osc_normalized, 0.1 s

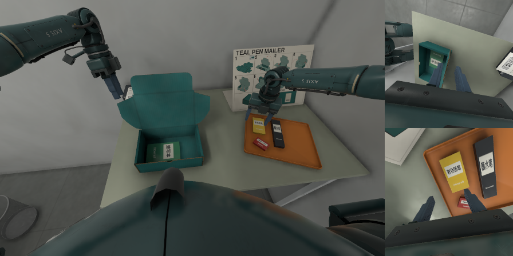R 516 -347 75, -2 0 -100, -48 -88 1, 72. L 566 205 230, -29 -14 -95, 96 3 -29, 30. Base. Head -7 50. Camera 106 -9 549, 64 -8 -76, -12 -99 0

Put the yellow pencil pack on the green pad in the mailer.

[0.022, -0.050, -0.021, 0.003, -0.008, 0.056, -0.25, 0.000, 0.000, 0.000, 0.000, 0.000, 0.000, 0.46, 0.000, 0.000, 0.000, 0.000, 0.000]
